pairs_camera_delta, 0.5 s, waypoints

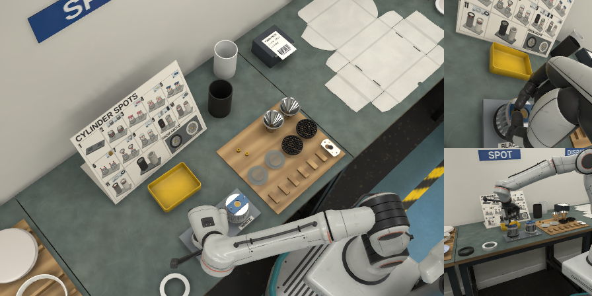R -69 269 1516, -6 45 89, -20 -88 43, 0, tips 24 52 154, 27 79 157, 9 64 89, -14 61 79, -31 59 72. Base. Camera 1566, 4 -45 -89

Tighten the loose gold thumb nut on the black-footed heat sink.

position x=-2 y=+4 z=+0 rotation rx=-1.6 ry=+19.3 rz=+36.8 thumb thumb_x=+1 thumb_y=+8 thumb_z=-4 index index_x=+1 index_y=-10 index_z=-6 middle middle_x=+0 middle_y=-1 middle_z=+0 ring ring_x=+0 ring_y=+0 ring_z=+0 little little_x=+1 little_y=+0 little_z=+1 | base forward=+0 left=+0 turn_left=+0.0
